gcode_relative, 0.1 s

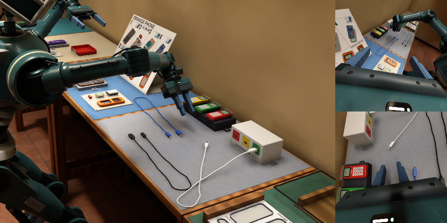R 560 -314 89, 8 -69 -72, -99 -10 -1, 30. L 427 243 298, 28 -89 -37, -94 -33 8, 110. Base. Camera -308 -1578 782, 48 77 -41, 86 -51 3

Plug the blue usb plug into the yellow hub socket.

T1 G91 G1 X-5.0 Y13.5 Z-5.0 A0.0 B-0.2 C-3.8 S29.8
